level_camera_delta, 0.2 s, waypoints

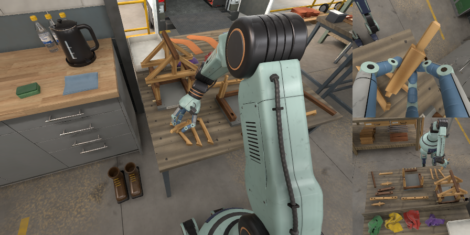R 11 596 406, -43 78 -45, -79 -8 61, 19, tips 0 -27 147, 9 9 143, -10 9 143. Base. Head -17 53. Camera 1526, 0 80 61, 100 0 0

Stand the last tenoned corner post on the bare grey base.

R526491505486526513485t500524489i503484497m499484496 B500500500
